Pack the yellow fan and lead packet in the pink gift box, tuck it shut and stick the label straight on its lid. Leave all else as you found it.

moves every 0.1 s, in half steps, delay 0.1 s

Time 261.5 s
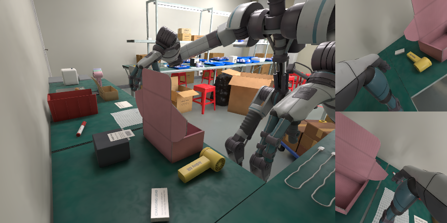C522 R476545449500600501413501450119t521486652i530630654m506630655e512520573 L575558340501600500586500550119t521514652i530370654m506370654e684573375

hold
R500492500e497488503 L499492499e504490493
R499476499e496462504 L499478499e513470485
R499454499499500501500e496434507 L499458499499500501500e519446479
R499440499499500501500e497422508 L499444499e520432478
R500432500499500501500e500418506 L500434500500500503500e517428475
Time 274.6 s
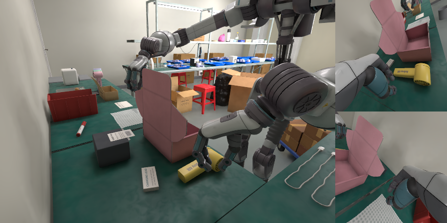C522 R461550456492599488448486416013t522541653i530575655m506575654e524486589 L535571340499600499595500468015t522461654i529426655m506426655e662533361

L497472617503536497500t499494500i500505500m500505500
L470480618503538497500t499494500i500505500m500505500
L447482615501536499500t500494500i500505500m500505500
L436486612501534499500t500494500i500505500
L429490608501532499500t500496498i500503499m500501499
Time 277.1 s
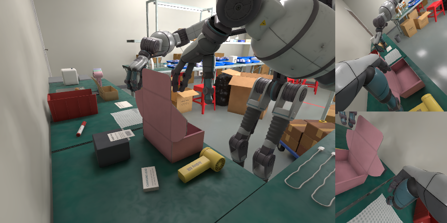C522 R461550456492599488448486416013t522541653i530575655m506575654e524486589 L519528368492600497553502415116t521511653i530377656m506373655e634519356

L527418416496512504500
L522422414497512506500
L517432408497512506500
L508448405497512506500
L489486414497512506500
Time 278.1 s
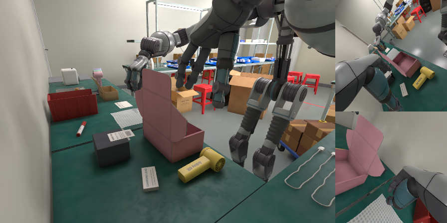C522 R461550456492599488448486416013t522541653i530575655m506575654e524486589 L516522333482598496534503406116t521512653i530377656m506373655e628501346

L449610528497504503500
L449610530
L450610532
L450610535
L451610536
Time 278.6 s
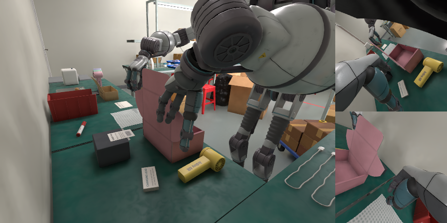C522 R461550456492599488448486416013t522541653i530575655m506575654e524486589 L503549339481598496532502405116t521512653i530377656m506373655e619507355

L451608536
L457598533
L463588531
L471568522
L480550517
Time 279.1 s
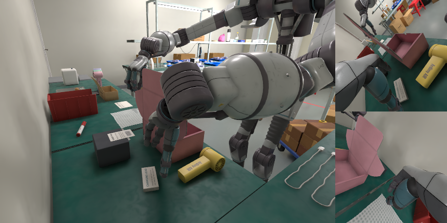C522 R461550456492599488448486416013t522541653i530575655m506575654e524486589 L492575347481598496532502405116t521512653i530377656m506373655e606510367

L489526508
hold
hold
hold
L497524497t500496501m500501500
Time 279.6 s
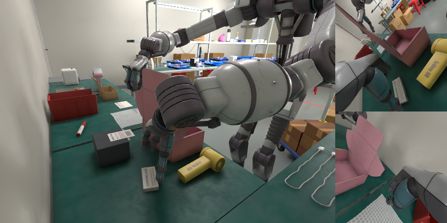C522 R461550456492599488448486416013t522541653i530575655m506575654e524486589 L491578348480598495532502405116t521512653i530377656m506373655e605510369

L493548496t500493501i500500499m500504500
L490560496i500500499
L489554494i500499499m500504500
L492540494499498501500i500496498m500503500
L496528499i500495498
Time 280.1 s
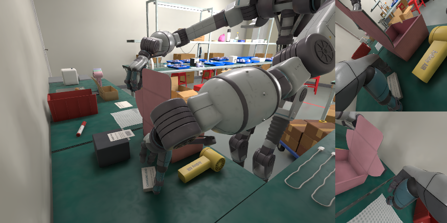C522 R461550456492599488448486416013t522541653i530575655m506575654e524486589 L489590347480598495532502405104t522505654i530382657m506378655e598506373

L500514500i500491498m500499500
Lt500496501i500493499m500501500
Lt500492501i500497499m500502500
Lt501490502i500502501m500503500
L499504501t501490501i500503501
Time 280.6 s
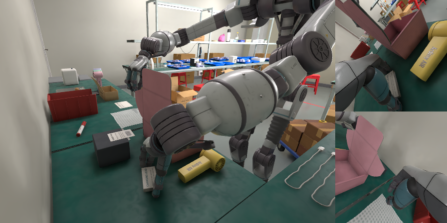C522 R461550456492599488448486416013t522541653i530575655m506575654e524486589 L489592347480598494533501405104t521503654i530377655m506380655e595505374

L499508501m500502500
L500510503
L500512503
hold
Lt501494501
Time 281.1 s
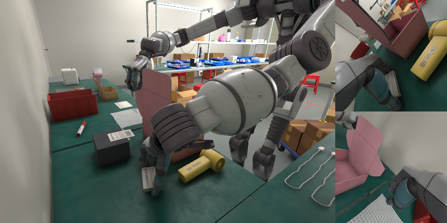C522 R461550457492599488448486416013t522541653i530575655m506575654e524486589 L489592347480598493533500406100t521501654i529381657m506382655e595504375

hold
Lt501493501
L501506501t501492501m500501500
L501502501i501500500
L499500501
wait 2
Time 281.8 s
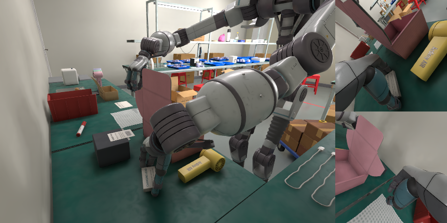C522 R461550456492599488448486416013t522541653i530575655m506575654e524486589 L488592347480598494533501405095t521498654i530382657m506383655e595505374

Li500499499
Lt501496500
hold
L501504501i500497499m500501500
L506500497t501496500i500497499
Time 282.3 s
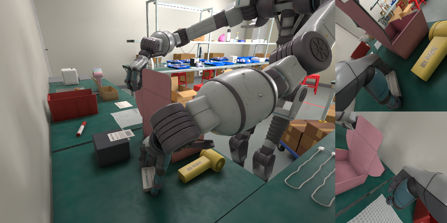C522 R461550456492599488448486416013t522541653i530575655m506575654e524486589 L488592347480598494533501405091t521496654i530385658m506383655e595505374

L527486479m500502500
L550468457t501496500i500498499
L573454435i500498499m500502500
L586452428t500496500i500498498
L594456428i500498498e591514442
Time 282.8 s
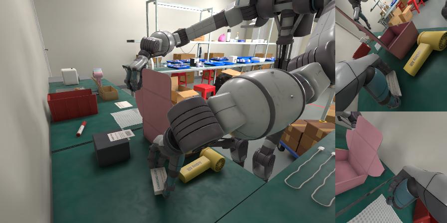C522 R461550456492599488448486416013t522541653i530575655m506575654e524486589 L502584335480598494533501406088t521494654i530385658m506385655e612512364

L596458432i500500499m500502500
L597452439t500496500i500503500m500503500
L601452455i500505500m500503500
L596448484m500503500
L583446520t499496500i500504500
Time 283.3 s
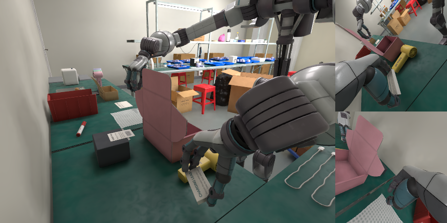C522 R461550456492599488448486416013t522541653i530575655m506575654e524486589 L524572322480598494533501406085t521492654i530385656m506388655e632515354

L550456566501500499500t499494500i500504500m500502500
L515468599501496499500t500494500i500505500
L485480620503492497500m500502500
L470488624501488499500i500506500
L460494622503484500500t501493499
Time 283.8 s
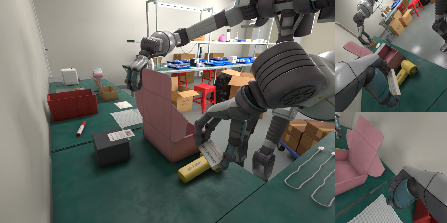C522 R461550456492599488448486416013t522541653i530575655m506575654e524486589 L531563343481598493537501407083t521492654i530386655m506390655e650523354

L459498621503480500500m500502499
L456496618503478500500t501492500i499506501m500503500
L454498617501476501500t500491500i499508500m500504499
L452500617501478501500
L450500615501480501500
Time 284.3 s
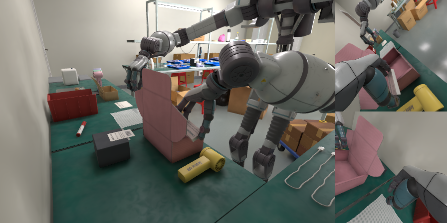C522 R461550456492599488448486416013t522541653i530575655m506575654e524486589 L520562373482598490554501416083t521492653i530387655m506391654e648532364

L452500608501482501500
L459500596500486500500
L468502573500490500500
L478500549
L488500525500498503500
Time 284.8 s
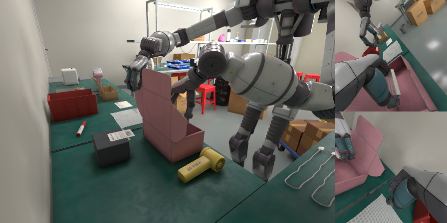C522 R461550456492599488448486416013t522541653i530575655m506575654e524486589 L509562397484598488565501424083t521492653i530387655m506391654e639538376

hold
hold
hold
L501524499494500506500
L500548497489500511500e527520516
